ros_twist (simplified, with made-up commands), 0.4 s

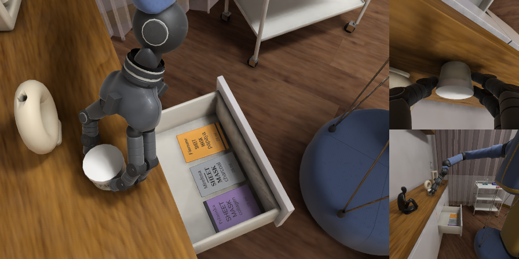R 863 12 523, 52 33 -79, -53 85 1, 63, tips 0 -43 177, 15 43 178, -15 42 178. Camera 766 289 1127, -10 -44 -89, -97 26 -2

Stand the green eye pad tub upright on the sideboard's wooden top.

twist: {linear: {x: 0.001, y: -0.001, z: -0.012}, angular: {x: 0.00, y: 0.00, z: 0.00}}
gripper: {position: 0.048}
thumb: {thumb_x: 0.000, thumb_y: 0.000, thumb_z: 0.000}
index: {index_x: 0.000, index_y: 0.000, index_z: 0.000}
middle: {middle_x: 0.000, middle_y: 0.000, middle_z: 0.000}
